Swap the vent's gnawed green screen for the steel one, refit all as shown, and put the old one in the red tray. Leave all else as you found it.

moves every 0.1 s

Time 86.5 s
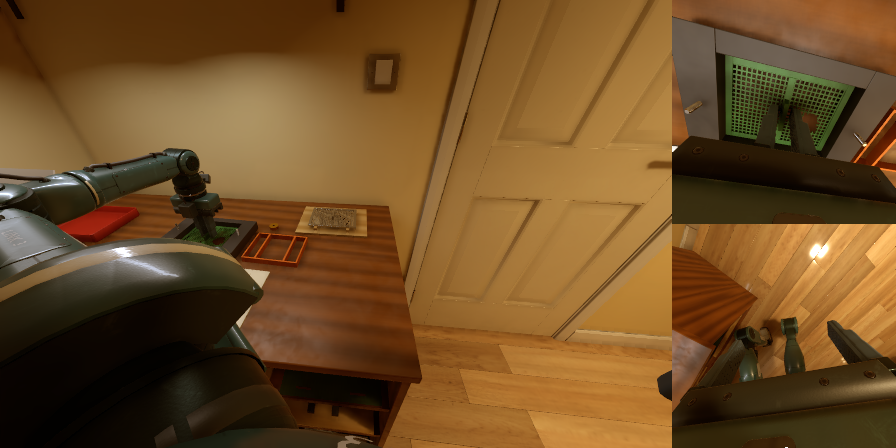C535 R592567263500600499571500430110e620524193 L409602382501600501599499484018e395541308 E545534

Le500503501
L500500500500500500482
hold
hold
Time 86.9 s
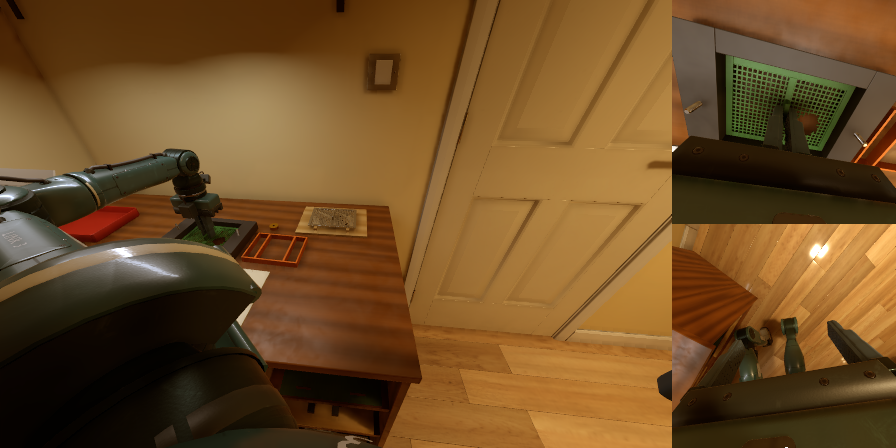C535 R592567263500600499571500430110e620524193 L409602382501600501599500484005e395542308 E545534

hold
L500499500
L500492500
L500484500
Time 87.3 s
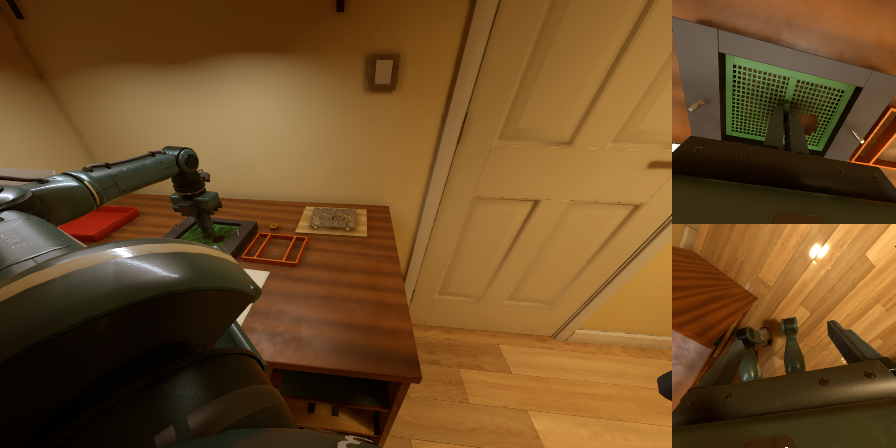C535 R592567262500600499571500430110e620524193 L409599382501600501599499484005e395541307 E545534

L500477500
L500473500
L500474500
L500478500
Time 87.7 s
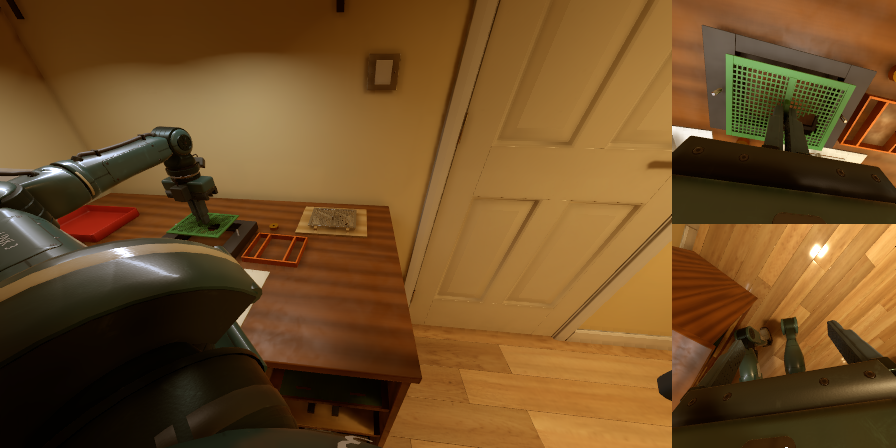C535 R592567263500600499571500430110e620524193 L409589382501600501599499484005e395540307 E545534

L501488500
L501496500
L500500500
hold
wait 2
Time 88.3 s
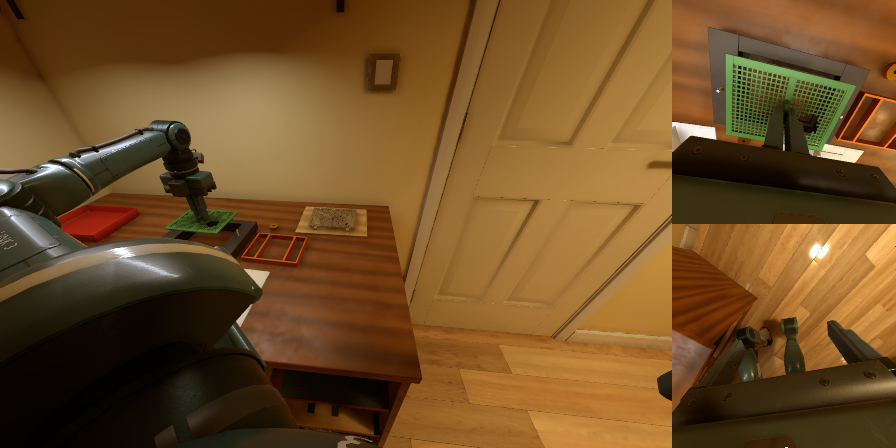C535 R592567263500600499571500430110e620524193 L409586382501600501599500484005e395540308 E545534

L513500498
L528500495
L541500492e501504502
L549500490500500500500e503504506
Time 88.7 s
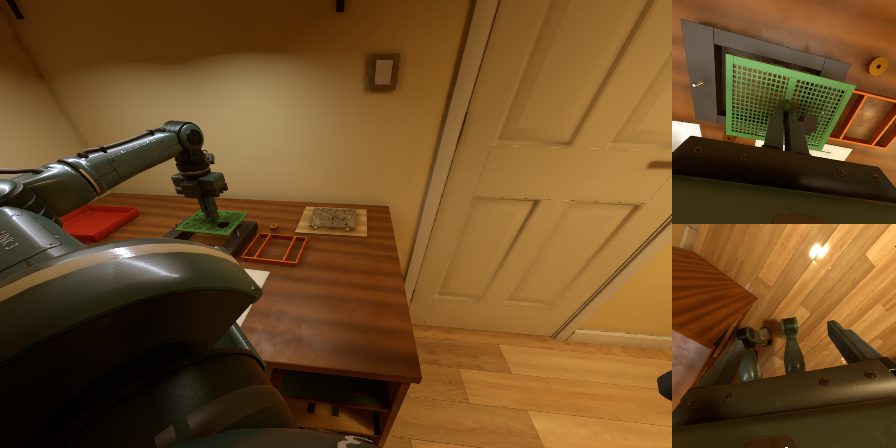C535 R592567262500600499571500430110e620524193 L420586380500600501599500484005e395541308 E545534

L553500490e506502511
L554500490e508502514
L553500489
L553500490
